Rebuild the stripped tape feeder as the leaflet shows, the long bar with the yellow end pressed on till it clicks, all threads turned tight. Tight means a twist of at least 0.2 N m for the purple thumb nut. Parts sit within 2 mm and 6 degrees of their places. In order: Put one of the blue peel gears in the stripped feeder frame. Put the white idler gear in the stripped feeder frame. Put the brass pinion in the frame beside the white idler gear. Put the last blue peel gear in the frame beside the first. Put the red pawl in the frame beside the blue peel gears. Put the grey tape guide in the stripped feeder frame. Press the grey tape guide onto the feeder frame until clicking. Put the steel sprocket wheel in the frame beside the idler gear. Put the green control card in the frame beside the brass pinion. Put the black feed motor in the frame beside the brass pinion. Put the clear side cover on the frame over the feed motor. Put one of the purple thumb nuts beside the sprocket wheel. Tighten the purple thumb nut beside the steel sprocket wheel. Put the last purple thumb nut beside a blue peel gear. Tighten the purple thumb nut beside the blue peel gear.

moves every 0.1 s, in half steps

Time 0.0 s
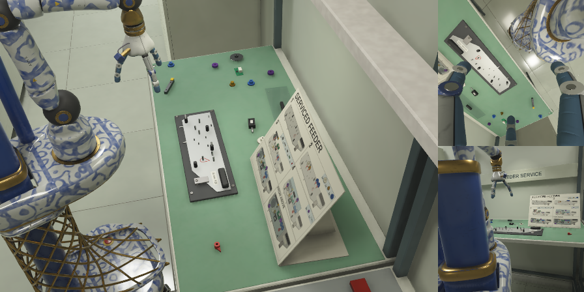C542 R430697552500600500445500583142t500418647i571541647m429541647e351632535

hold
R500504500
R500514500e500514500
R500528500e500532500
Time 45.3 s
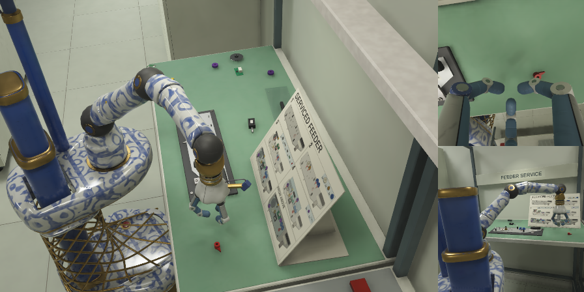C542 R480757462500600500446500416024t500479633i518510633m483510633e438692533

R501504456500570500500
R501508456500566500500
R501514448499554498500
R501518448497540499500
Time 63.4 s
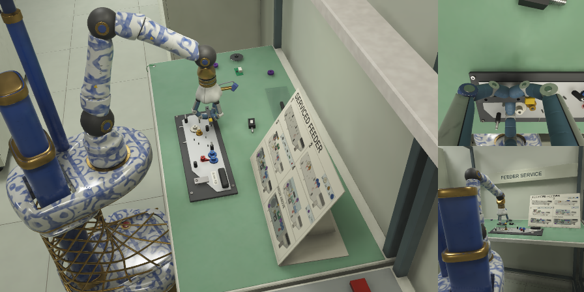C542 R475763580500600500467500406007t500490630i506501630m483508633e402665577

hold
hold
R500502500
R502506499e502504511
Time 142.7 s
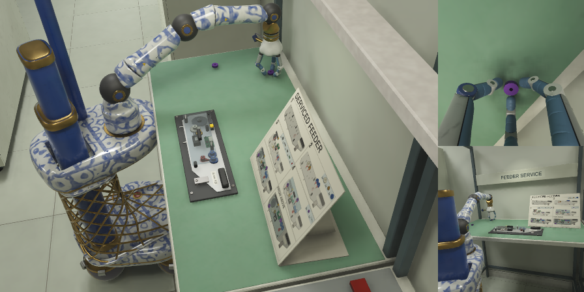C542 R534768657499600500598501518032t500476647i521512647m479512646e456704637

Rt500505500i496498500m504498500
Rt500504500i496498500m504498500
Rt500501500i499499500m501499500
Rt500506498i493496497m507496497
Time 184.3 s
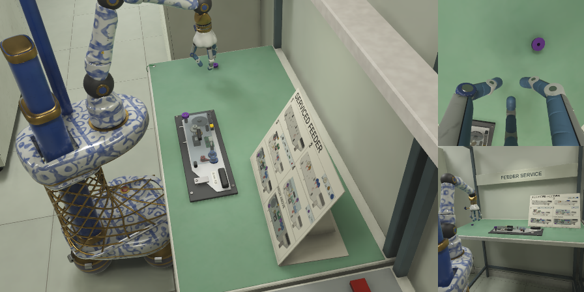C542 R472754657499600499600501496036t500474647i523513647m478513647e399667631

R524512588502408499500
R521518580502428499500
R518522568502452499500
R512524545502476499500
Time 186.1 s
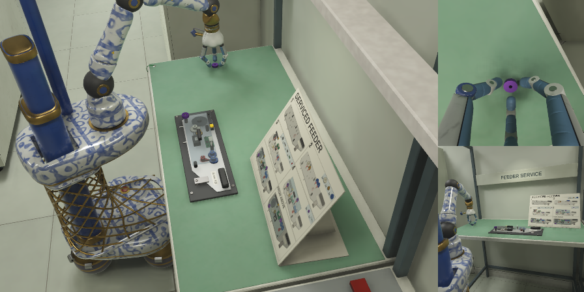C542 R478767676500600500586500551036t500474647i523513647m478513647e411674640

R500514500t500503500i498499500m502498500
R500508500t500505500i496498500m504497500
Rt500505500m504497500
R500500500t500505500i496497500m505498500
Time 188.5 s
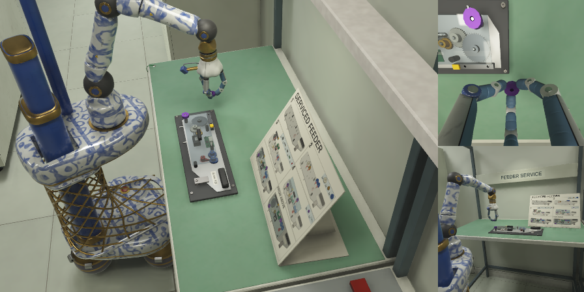C542 R477752603500600501533499594020t500483646i517509646m485509645e400666615

R498492377498464501500
R500492376500464500500
R500492376500464500500
R499492375497464499500
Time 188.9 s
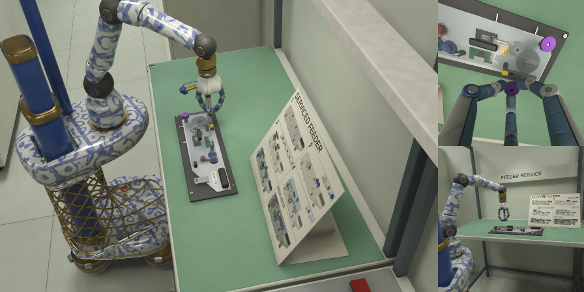C542 R476750573499600501504499600020t500483646i517509646m485509645e405669607

R498498377497464499500
R498502385499466498500
R498512402499476498500
R498520423497488499500
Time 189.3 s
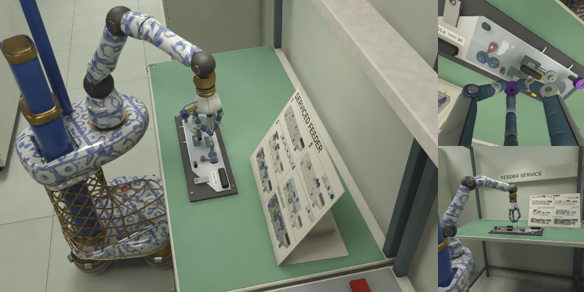C542 R476752549500600501483499599020t500483646i517509646m485509645e411674597

R499524457
R500524483
R501514497
R500504500500500500500
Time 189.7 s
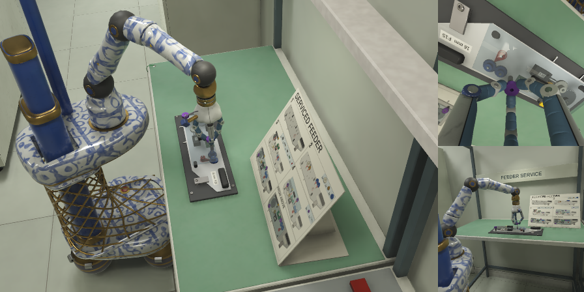C542 R476756545500600501482499598020t500483646i517509646m485509645e413676593

hold
R501500502
R501500502
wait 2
R502500499
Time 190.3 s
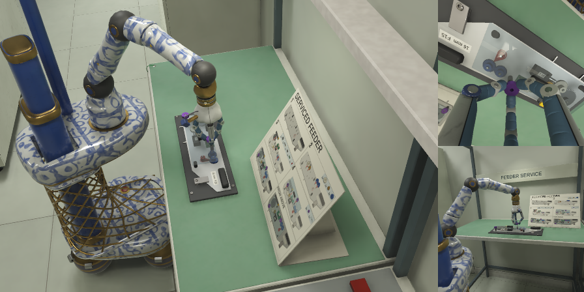C542 R476756545500600501482499598020t500483646i517509646m485509645e413676593

R504502499498500501500
R507504500
R504504502
R500506500
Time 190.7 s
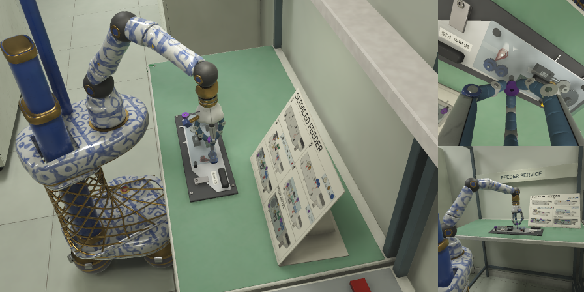C542 R477757545499600500482500598020t500483646i517509646m485509645e414677593

R500508500
R500512500
R500512500
R500508500
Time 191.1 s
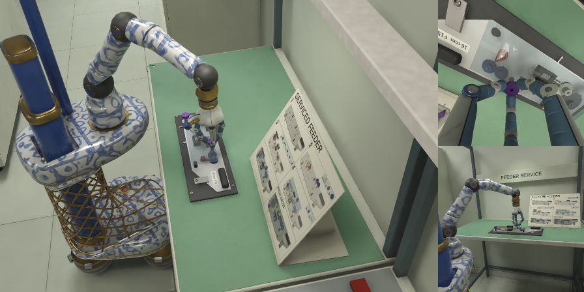C542 R477759545499600500482500598020t500483646i517509646m485509645e414677593

hold
Ri482490490m517493492
hold
hold
R500500500
hold
hold
hold
R500500500
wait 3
R500502500500548500500t501512495i483491491m516493492
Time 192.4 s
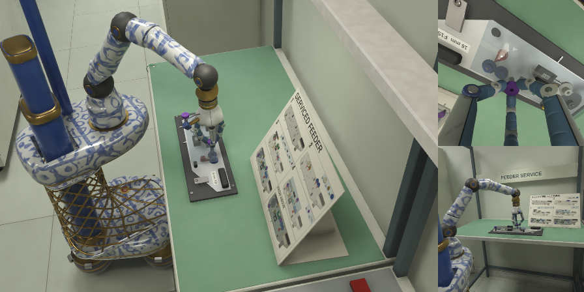C542 R477759545499600500487500599020t500483646i517509646m485509646e414677593

R500504500498598501500t501510495i485492492m513494493
R498504501499616503500t501509496i486493493m511494494
R498504501500618500500t501508496i488494494m510495495
R498502501498618501500t501508497m510496496
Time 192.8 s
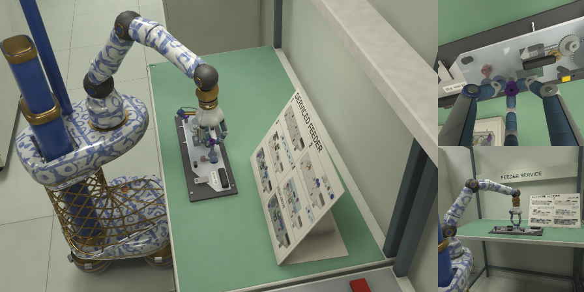C542 R476759545499600500566501575020t500483646i517509646m485509646e417678596

R498502501499618503500
R498504501501618502500t501509496i486493493m512494494
R498504501500618500500
R499502503498618501500t501508496i487494494m510495495
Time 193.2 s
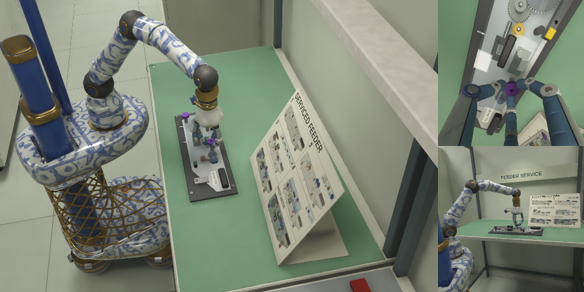C542 R476759545498600502600502497020t500483646i517509646m485509646e420679599

R499502503499618503500
R499504503499618503500
R499504503498620501500t501509496m511494495
R499502503498620501500t501510496i485493493m513493494e519510524
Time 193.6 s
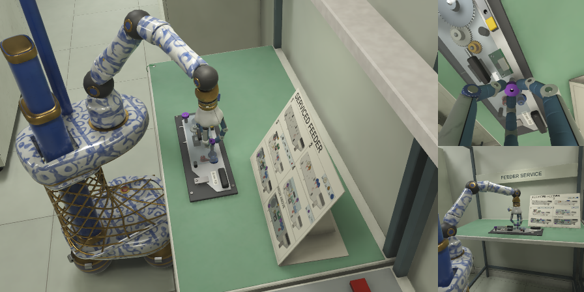C542 R476759545498600502569503428020t500483646i517509646m485509646e423681602

R499502503500618500500t501510495i484492492m514493493
R501502504500618500500t501510495
R501502504498618501500t501510496i485492493m513493494
R502502503499618503500t501509496
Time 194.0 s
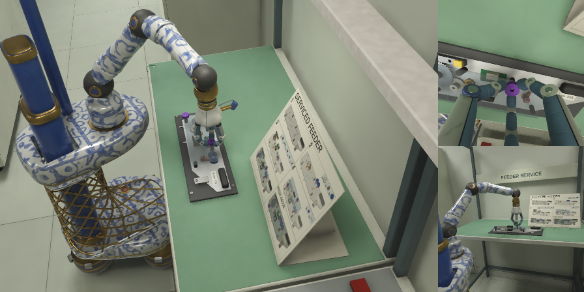C542 R476759546500600502477502403020t500484645i517510646m485510646e426683607

R502502503500618500500
R501504502500618500500
R501502502498618501500t501507497i487493494m510493495e524520525
R502502503499618503500t501506497i488494494m508494496
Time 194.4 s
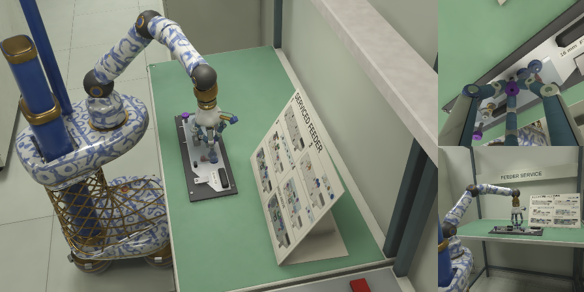C542 R476759546501600502416502446020t500483646i517509646m485510646e431686611

R502504503500618500500t501506497i488495494m507495496
R501504502500618500500t501506498i488496495m507495497
R501502502499618503500t501504498i491497496m505496497
R501502502499618503500t500502499i497499499m502499499e528532520
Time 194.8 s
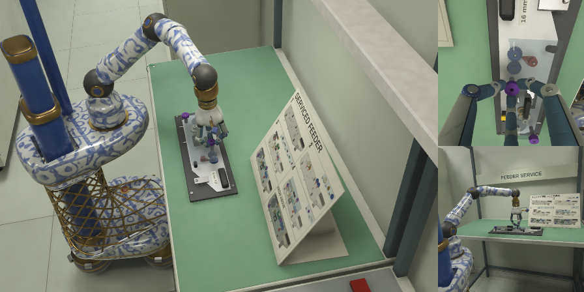C542 R477760545500600501405500531021t500482646i518509646m485509646e435691615

R501502502498610501500t500500499i501500500m500501500
R502502503500570500500t500499500i501501500m499501500
R501502502500526500500t500499500i501502500m498501500
Rt500498500i501502500m497502500
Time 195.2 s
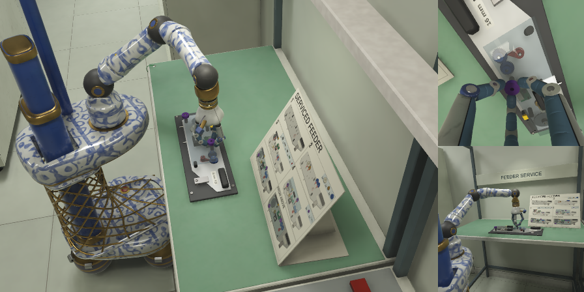C542 R477760545500600500434500575025t500480646i521510646m484510646e439695617

Rt500494500i503504500m494503500
Rt500493500i504504500m494503501
Ri503503500m495502501
R500500500500492500500i501501501m497501501
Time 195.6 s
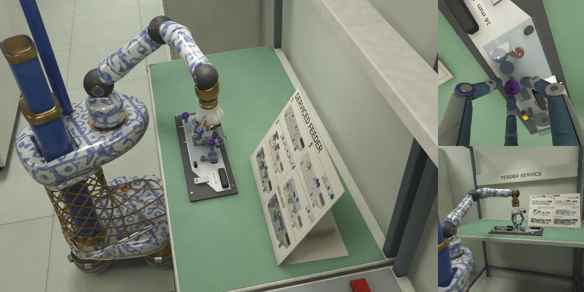C542 R477760546500600500433500574037t500473646i524514646m478513646e439695617

R497500499503454501500i499500500
R496498498503414501500
R497498495502396499500t500500501m499500500
R499498498500392500500
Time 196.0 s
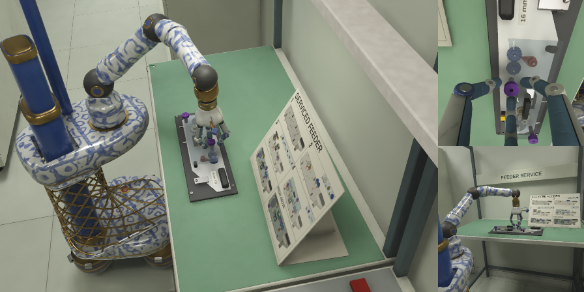C542 R476760545500600502402499521038t500473646i523514646m477513647e436691614

R499498498500390500500e484484487
R499498498500390500500
R499500498502392499500
R500500500502392499500
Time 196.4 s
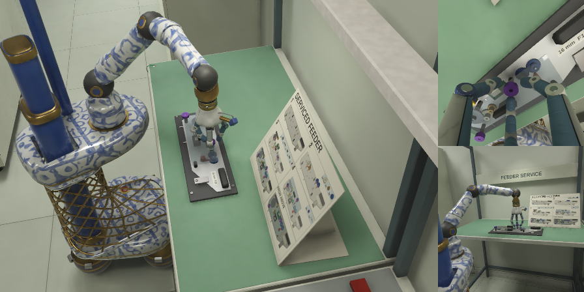C542 R476760545499600502418500442038t500473647i523514646m477513646e432687611

R500498500502392499500
R500498500500392500500
R500500500500390500500
R500500500502390499500
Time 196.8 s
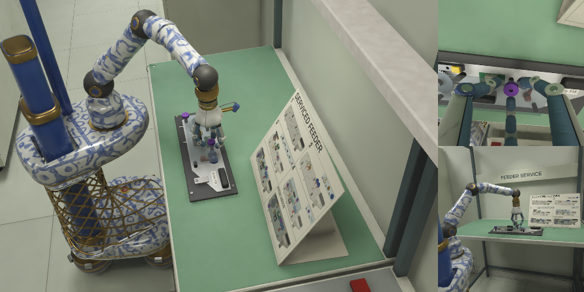C542 R476760545499600501487501401038t500473647i523514646m477513646e427683607

R500500500502392499500
R500498500502392499500
R500498500502392499500
R500500500502392499500
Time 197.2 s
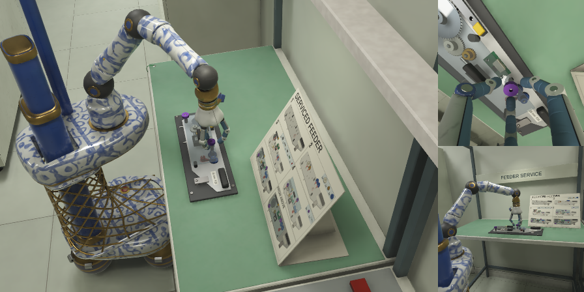C542 R476760545499600501564502423038t500473647i523514646m477513646e423681603

R498500501502392499500e489494488
R500500500502392499500
R500500500502390499500
R499500498500390500500
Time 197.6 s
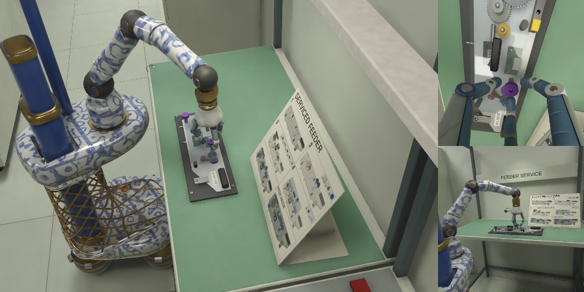C542 R476760545499600502599501484038t500473647i523514646m477513646e420679600

R500498500500392500500
R501498502502392499500
R500500500502392499500
R500500500502392499500t500503500i498499500m502499500
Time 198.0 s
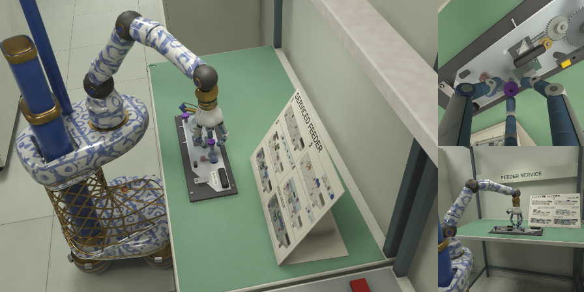C542 R476760545499600501573500569038t500473647i523514646m477513646e417678597

R500500500502392499500t500504499i496498499m504498499
R500500500502392499500t500510497i489493496m511494496
R498500501501390497500t500505500i497498500m503498500
R499498503501398497500t500503501i498499501m502499501
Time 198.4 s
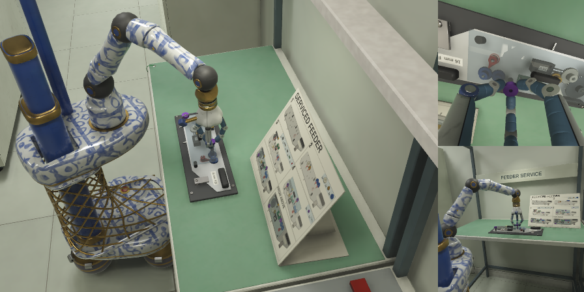C542 R476759545499600502500498600024t500480646i517510645m482510645e415678593

R500498500500436500500t500501500i498499500m502499500
R502500499500486500500t500510494i488493493m514493493
R500500500500544500500t500516491i480488488m521489487
R498500501498586501500t500511494i485491491m515491491
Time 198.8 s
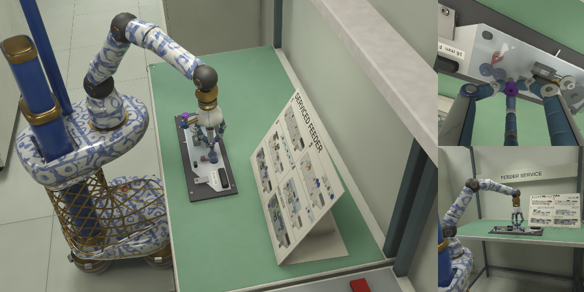C542 R476760545499600502505498600020t500482645i516509644m484509645e414678592

R498498501498606501500t500511495i485492492m515491491
R498498501498608501500t500513494i482491490m517490490
R500498500500610500500t500516492i480489488m520489488
R500498500500610500500i479489487m521489487
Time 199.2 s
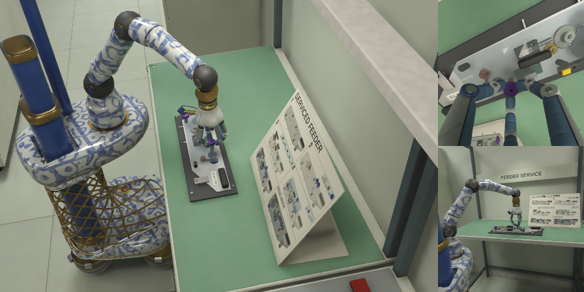C542 R476760545500600501576499565020t500482645i515509644m484508644e416678596

R498498501499610503500
R498498501499610503500t500516492e519506521
R498498501498608501500
R498498501498608501500
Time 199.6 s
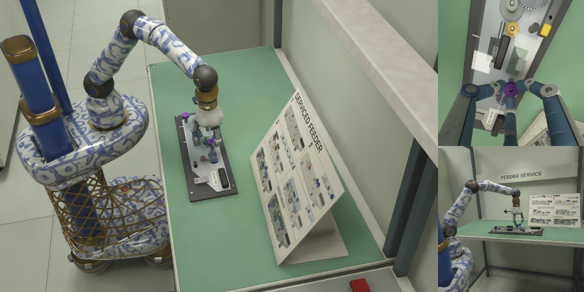C542 R476760545499600501600501499019t500482645i515509644m484508644e420679600

R498498501500610500500
R500498500500608500500
R500498500498608501500
R501498502498610501500
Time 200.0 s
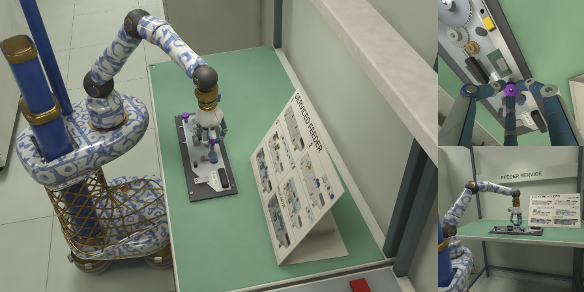C542 R476760545499600501560502420019t500482645i515509644m484508644e423681603

R501498502498610501500
R500498500500608500500
R500498500500608500500
R500498500498610501500e522516521
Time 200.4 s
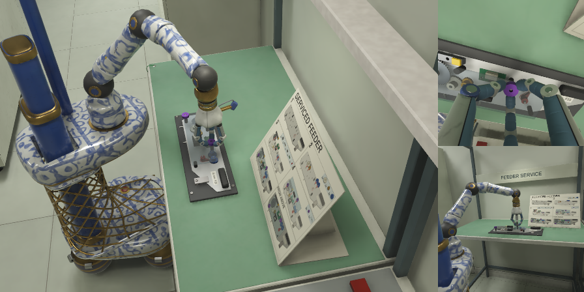C542 R476760545500600502482502402019t500482645i515509644m484508644e426683606

R500498500499608503500i479487487m522490487
R500498500498608501500
R500498500498610501500
R500498500498608501500
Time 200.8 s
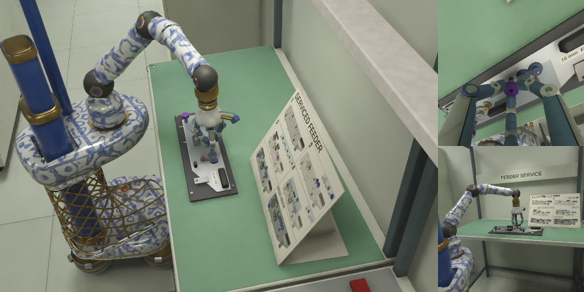C542 R476760545499600502415500447019t500482645i516509645m485509645e431686610

R500498500498608501500
R500498500498608501500
R500498500500610500500e523524516
R500498500500608500500t500512495i483491490m516491491
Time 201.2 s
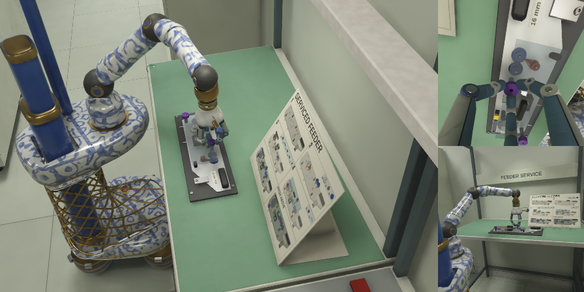C542 R476760545500600502403499525019t500482645i516508645m485509645e435690614

R500498500499608503500t500504498i494497497m505497497
R500498500499602503500t500499500i501500500m499500500
R499500498498564501500t500499500i501501500m499501500
R497500499500522500500t500498500i501501500m499501500
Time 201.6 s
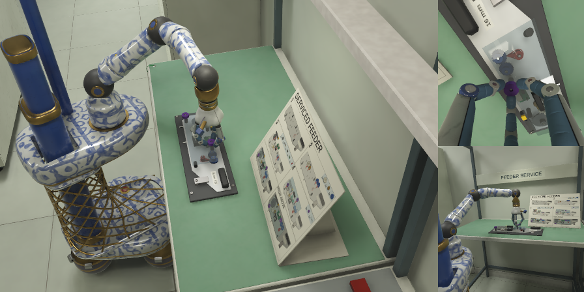C542 R476760545499600501433498575024t500480646i518509645m483510645e439695616

Rt500498500i501501500m498501500
Rt500497500i502502500m498501500
Rm498501500
R500498500500492500500i502501500m498501500
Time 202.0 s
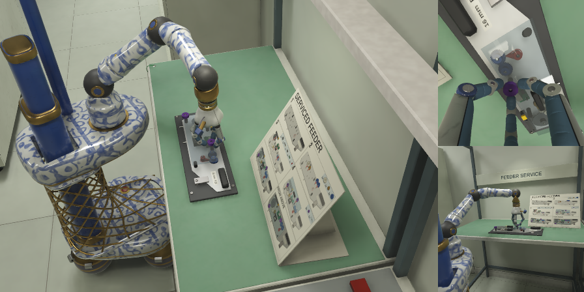C542 R476760545499600502433498574029t500477646i519511645m481511645e439695616

R500498500500454500500t500498501i503502501m497502501
R500500500500414500500t500498501i503502501m497502501
R500500500502396499500t500497501m497502501e484480491
R500498500502392499500
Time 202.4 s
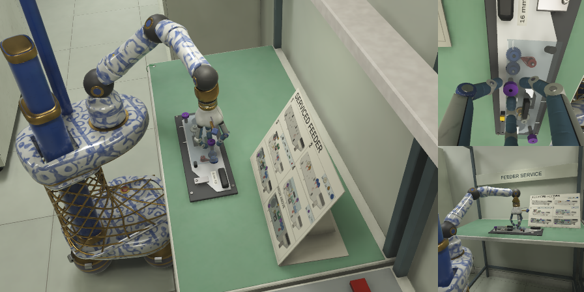C542 R476760545499600501405499530034t500475646i522512646m479513646e436691614

R500498500502390499500i501501501
R500498500501392497500
R500500500502392499500m499500500
R500500500502390499500
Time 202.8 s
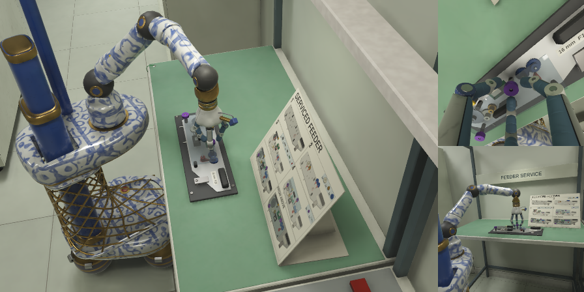C542 R476760545499600502419500442037t500473647i523513647m477513646e432687611

R500498500502392499500
R500498500501392497500e482488488
R500500500501390497500
R500500500500392500500
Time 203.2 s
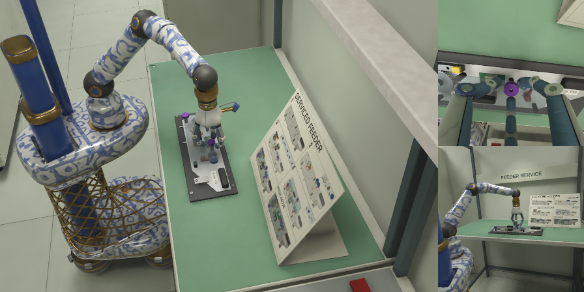C542 R476760545499600501487501401037t500473647i523513647m477513646e427684608

R500498500500392500500
R500498500502392499500
R499500498502392499500
R500500500502392499500
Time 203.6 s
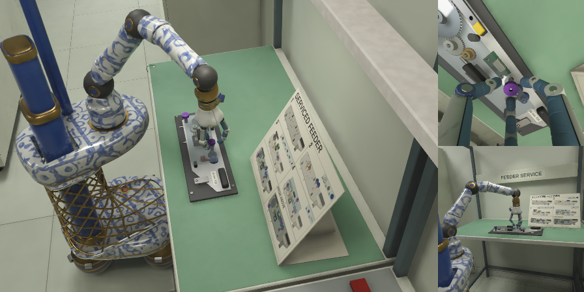C542 R476760545499600501555501417037t500473647i523513647m477513646e423681604

R501500502502392499500
R500498500502392499500
R500500500500390500500
R500500500500390500500
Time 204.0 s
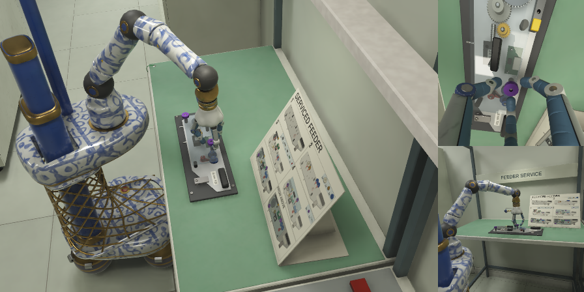C542 R476760545499600501600501494037t500473647i523513647m477513646e420679600

R500500500502392499500
R500498500502394499500
R498500501502392499500
R498500501502390499500t500502500i498499500m502499501
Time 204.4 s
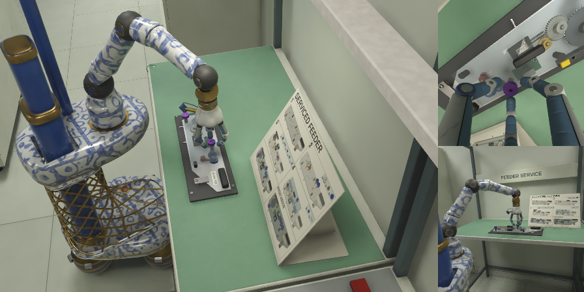C542 R476760545499600502573500569037t500473647i523513647m477513646e417678596

R500500500502390499500t500504499i495497498m503498499
R500498500501392497500t500509497i488493495m511494496
R500498500501392497500t500504500i496498500m503498500
R500500500500398500500t500503501i498499501m502499501
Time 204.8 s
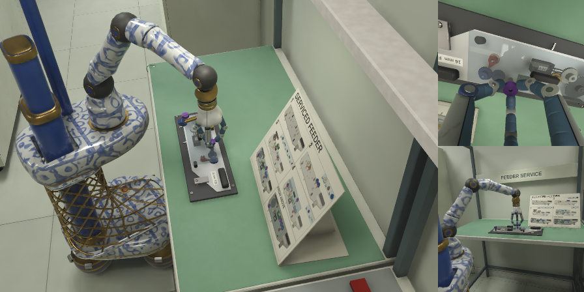C542 R476759545499600502500498600024t500479646i517510645m482510645e414678593

R502500499500436500500t500500501i500500501m501500500
R500500500500486500500t500508496i489493494m512494494
R498500501500542500500t500515492i480488488m520488488e509498513
R500500500500586500500t500511494i485491491m516491491
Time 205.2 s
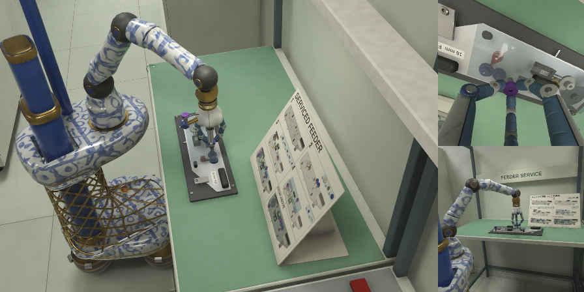C542 R476760545499600502504498600020t500481645i515509645m484509645e414678593

R500498500498606501500t500511494i485492491m516491491
R500498500498610501500t500513493i482491489m517490489
R500498500498610501500t500515492i480489487m520488487
R498498501498610501500t500516491i479489486
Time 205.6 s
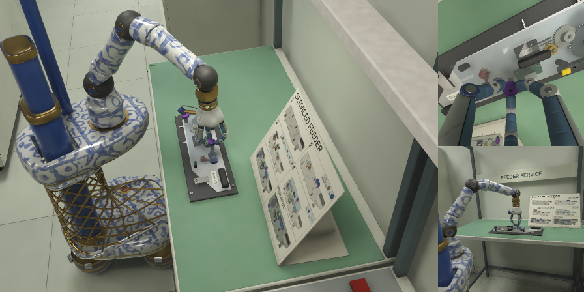C542 R477760545499600501576500565020t500481645i515508645m485509644e417678596

R498498501498610501500
R498498501500608500500t500516492m521487487
R498498501500608500500
R498496501501608502500
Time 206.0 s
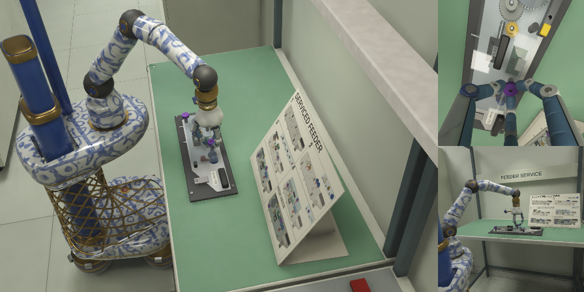C542 R476760545500600501599501489020t500482645i515509644m484509645e420679600

R498496501499610503500
R498498501498610501500
R498498501498608501500
R498498501500608500500
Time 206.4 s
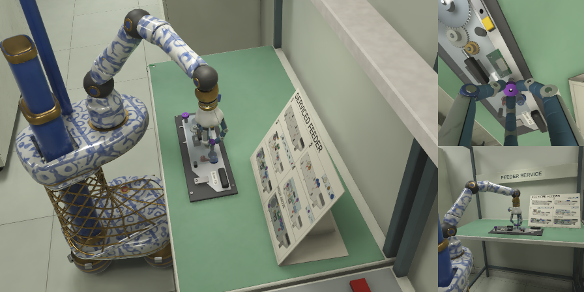C542 R476760545499600501560501420020t500482645i515509644m484509645e423680603

R498498501500608500500
R498498501498610501500e522514521
R499498503499610503500
R501498502500608500500
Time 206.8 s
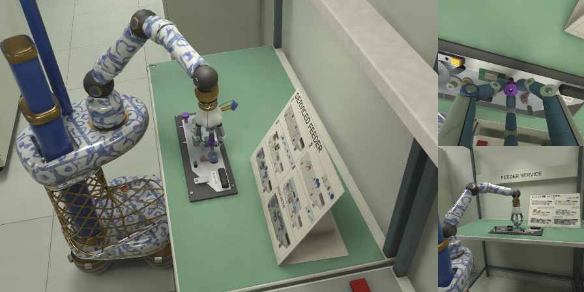C542 R476760545499600501482501402020t500482645i515509644m484509645e427683607

R501498502500608500500
R501498502498610501500
R501498502498610501500
R501498502498608501500
